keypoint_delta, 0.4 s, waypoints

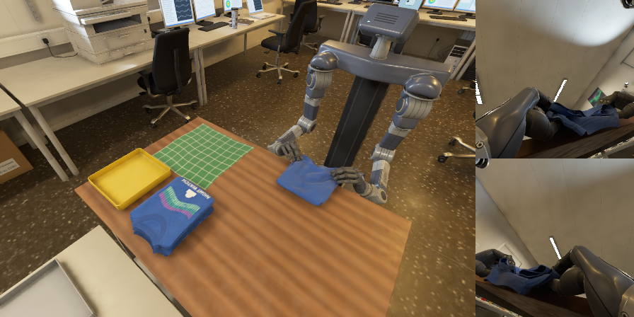R 277 696 753, 28 2 -96, -1 -100 -3, 2, tips 16 36 126, 21 54 127, 4 53 126, -12 47 122, -28 49 109. L 398 695 657, -100 2 7, 2 100 3, 4, tips 15 -39 123, 20 -58 125, 4 -58 125, -13 -54 122, -28 -54 109. Base. Camera 1514, 1 68 73, 100 -1 0

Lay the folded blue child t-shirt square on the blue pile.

R500500500500495501500504501t501524491i499486495m500492496r500500500l500500500 L500500500500495500500504500t501487495i500510497m500504499r500501499l500500500 B500500500
